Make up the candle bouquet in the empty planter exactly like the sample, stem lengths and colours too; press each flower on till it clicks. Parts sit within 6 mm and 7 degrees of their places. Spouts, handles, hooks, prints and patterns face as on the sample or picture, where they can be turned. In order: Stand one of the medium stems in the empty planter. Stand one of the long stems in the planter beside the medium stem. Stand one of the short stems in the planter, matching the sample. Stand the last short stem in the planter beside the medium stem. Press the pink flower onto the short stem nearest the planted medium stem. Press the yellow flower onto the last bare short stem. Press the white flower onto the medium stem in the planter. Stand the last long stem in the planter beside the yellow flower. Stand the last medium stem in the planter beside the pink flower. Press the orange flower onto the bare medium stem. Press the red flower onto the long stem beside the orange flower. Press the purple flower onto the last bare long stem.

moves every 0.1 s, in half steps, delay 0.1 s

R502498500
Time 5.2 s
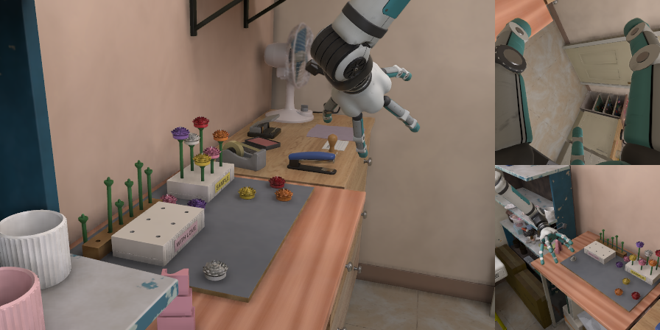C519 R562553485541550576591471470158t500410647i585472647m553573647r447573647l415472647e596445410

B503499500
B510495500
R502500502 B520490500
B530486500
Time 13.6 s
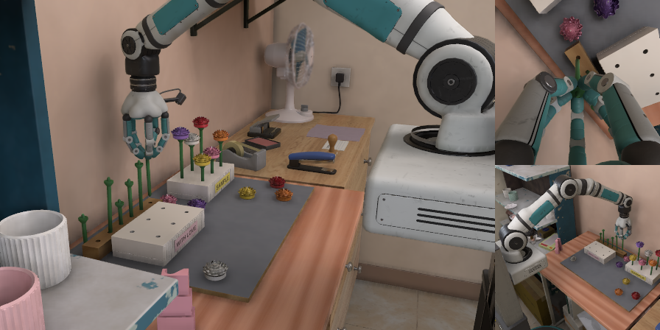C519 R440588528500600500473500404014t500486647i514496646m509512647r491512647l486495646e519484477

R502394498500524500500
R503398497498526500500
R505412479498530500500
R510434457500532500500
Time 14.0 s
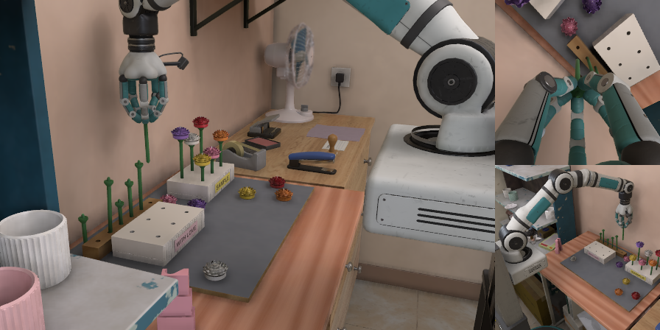C519 R440566527500600500456500410014t500486647i514496646m509512647r491512647l486495646e524476474

R514478431500530500500
R516518413500528500500
R518540406500526498500
R517544407500524500500
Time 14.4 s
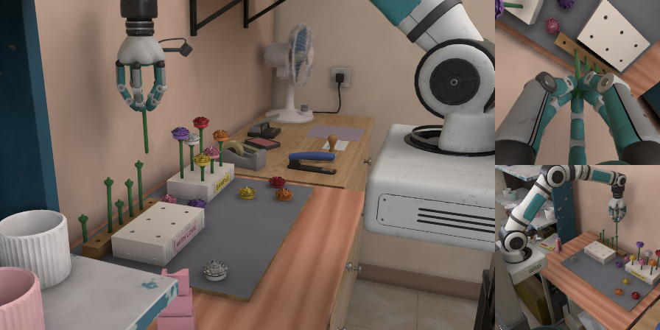C519 R443560514500600500437500422014t500486647i514496646m509512647r491512647l486495646e528467467

R517554418498526500500
R514564429498526500500
R510578455500526500500
R507582479500522500500
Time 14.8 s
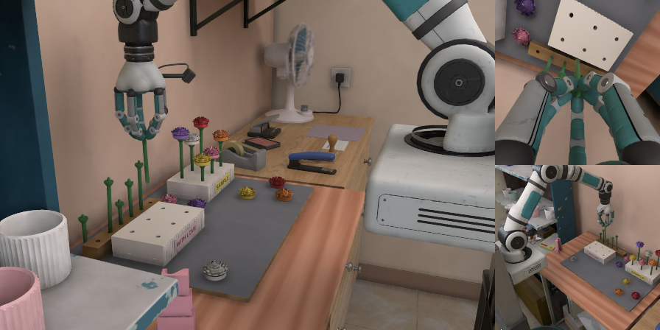C519 R446572496500600500424500436014t500486647i514496646m509512647r491512647l486495646e529463460

R505568495498518500500
R502546500500512502500
R504522501500506502500
hold
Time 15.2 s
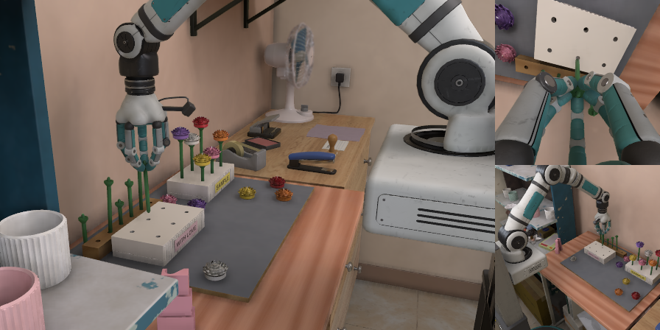C519 R446587494500600500415500447014t500486647i514496646m509512647r491512647l486495646e525467460

hold
hold
hold
Rm488481487r514481485l519507488
R502500500
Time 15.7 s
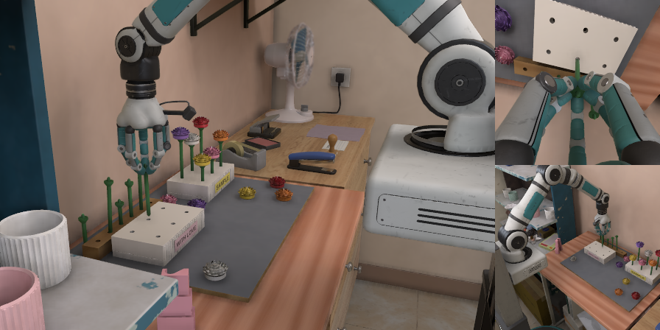C519 R446588493500600500415500447014t500486647i514496646m509512647r491512647l486495646e525468461

R500504500
R500508500
R502510500
R502512500
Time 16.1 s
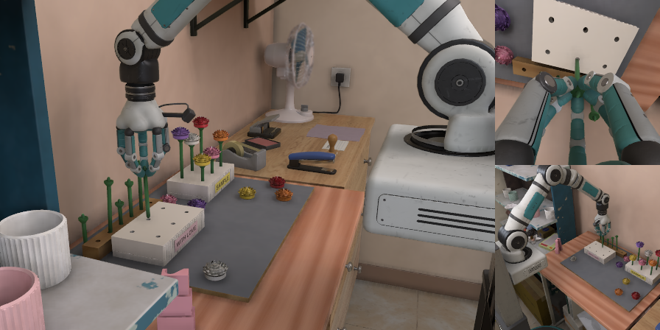C519 R446589493500600500415500447014t500486647i514495647m509512647r491512647l486496646e524468461

R504514501
R504520501
R506526501
R504526501
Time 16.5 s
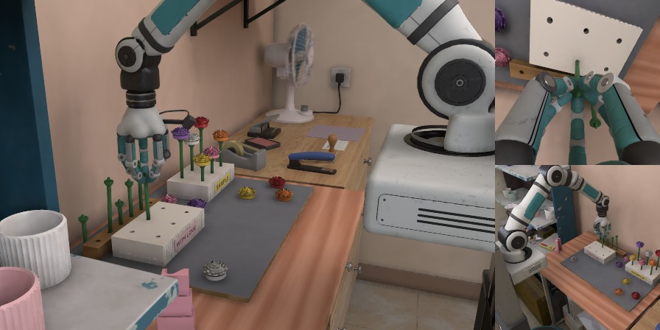C519 R446593493500600500415500447014t500486647i514495647m509512647r491512647l486496646e523470461

R504520501
R504514501t500508496i489504494m493490494r507490494l510503495
R504506501t500501500i499500500m499500500r500499500l501500500
Rt500499500i501500500m500501500r500501500l499500500
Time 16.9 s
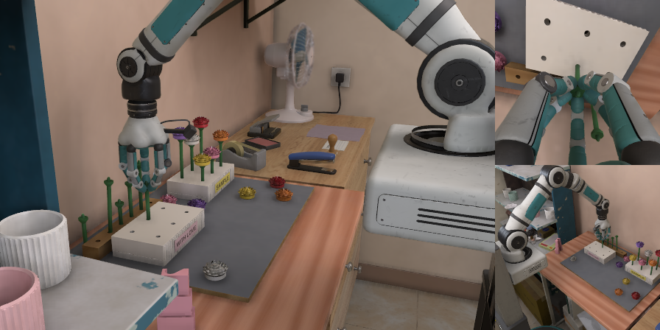C519 R447597493500600500415500447015t500485647i514495647m509512647r491512647l485495646e521472462

R502498500r500500499
Rt500499499i500500499m501500499r500500499l500500499
Ri501500499m501500499r500501499l499500499
Rt500495499i504498499m503504499r497504499l496499499
Rt500494500i507498500m504506500r496506500l493498500
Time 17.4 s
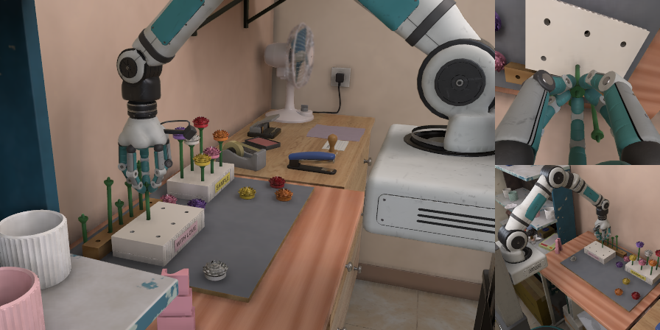C519 R447598493500600500415500447019t500483647i516495647m511514647r490514647l484495646e521472462

Ri505498500m503504500r497504500l494498501
Rt500498500m501502500l498499501
hold
hold
